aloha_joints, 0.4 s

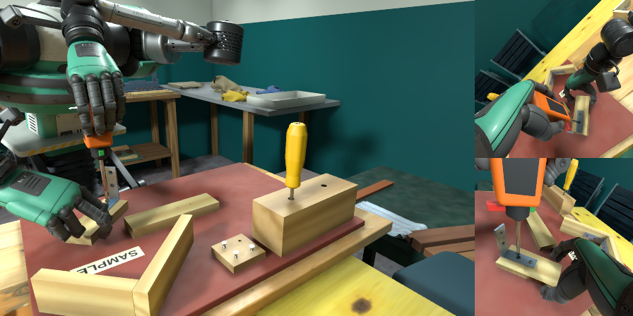R joints 80 89 -96 132 80 -25 19, 395 -181 32, -10 37 -93, 89 45 8, 58, tips 15 10 124, 24 83 126, 7 83 125, -10 40 66, -22 39 59. L joints 99 11 -78 121 58 -96 80, 356 -120 191, -2 1 -100, -90 43 2, 35, tips 16 -24 124, 21 -75 125, 4 -74 126, -12 -74 122, -28 -71 109. Torso joints 195. Base. Camera 862 -392 312, -55 76 -33, 81 59 0
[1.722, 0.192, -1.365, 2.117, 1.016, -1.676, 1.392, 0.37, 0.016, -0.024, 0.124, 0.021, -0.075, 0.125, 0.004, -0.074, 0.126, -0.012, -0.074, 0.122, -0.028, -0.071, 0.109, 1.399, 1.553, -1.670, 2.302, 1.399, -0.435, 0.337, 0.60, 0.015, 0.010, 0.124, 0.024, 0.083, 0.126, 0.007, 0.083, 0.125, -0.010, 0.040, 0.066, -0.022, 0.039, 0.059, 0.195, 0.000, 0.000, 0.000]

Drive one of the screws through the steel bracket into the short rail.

[1.724, 0.185, -1.365, 2.114, 1.016, -1.679, 1.395, 0.21, 0.017, -0.066, 0.105, 0.020, -0.054, 0.120, 0.005, -0.056, 0.119, -0.012, -0.066, 0.120, -0.028, -0.071, 0.109, 1.399, 1.554, -1.670, 2.302, 1.398, -0.435, 0.338, 0.60, 0.015, 0.010, 0.124, 0.024, 0.083, 0.126, 0.006, 0.084, 0.125, -0.010, 0.040, 0.066, -0.021, 0.039, 0.059, 0.195, 0.000, 0.000, 0.000]
